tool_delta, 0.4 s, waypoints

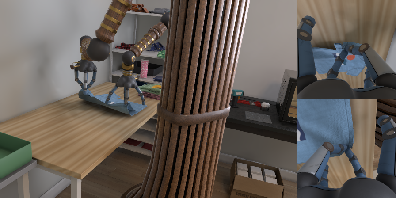R -94 548 1534, 0 100 0, 16 0 -99, 0, tips 0 -12 177, 115 0 177, 0 6 174, -116 0 177. L -360 488 1593, 0 100 0, -98 0 -21, 0, tips 0 11 177, 116 0 177, 0 -7 174, -128 0 172. Base. Camera 1427, 3 32 95, 100 -9 0

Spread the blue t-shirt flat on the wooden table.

R492514463500500500500t500520487i500500500m500476483r500500500 L503501445500500500500t500481487i500500500m500524483r499500499 B500500500
